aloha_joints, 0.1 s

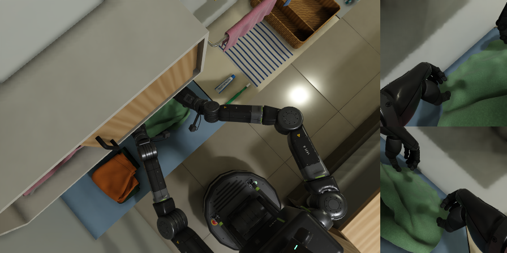R joints 87 27 -91 69 29 -33 63, 752 -113 23, 41 10 -91, 88 21 42, 28, tips 15 26 124, 21 69 125, 4 69 125, -13 70 122, -28 71 109. L joints 73 8 -48 44 28 -34 20, 807 84 23, 41 -10 -91, -88 21 -42, 28, tips 15 -26 124, 21 -70 125, 4 -69 125, -13 -71 121, -27 -72 109. Torso joints 186. Base. Camera 507 26 1179, 9 -8 -99, -67 -74 0
[1.279, 0.140, -0.844, 0.773, 0.483, -0.596, 0.357, 0.29, 0.015, -0.026, 0.124, 0.021, -0.070, 0.125, 0.004, -0.069, 0.125, -0.013, -0.071, 0.121, -0.027, -0.072, 0.109, 1.513, 0.474, -1.587, 1.204, 0.509, -0.573, 1.091, 0.29, 0.015, 0.026, 0.124, 0.021, 0.069, 0.125, 0.004, 0.069, 0.125, -0.013, 0.070, 0.122, -0.028, 0.071, 0.109, 0.186, 0.000, 0.000, 0.000]

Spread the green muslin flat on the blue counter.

[1.227, 0.189, -0.836, 0.908, 0.433, -0.652, 0.412, 0.32, 0.015, -0.023, 0.124, 0.021, -0.070, 0.125, 0.004, -0.069, 0.125, -0.013, -0.071, 0.121, -0.027, -0.072, 0.109, 1.498, 0.502, -1.570, 1.275, 0.468, -0.613, 1.121, 0.33, 0.015, 0.023, 0.124, 0.021, 0.069, 0.125, 0.004, 0.069, 0.125, -0.013, 0.070, 0.122, -0.027, 0.071, 0.109, 0.186, 0.000, 0.000, 0.000]
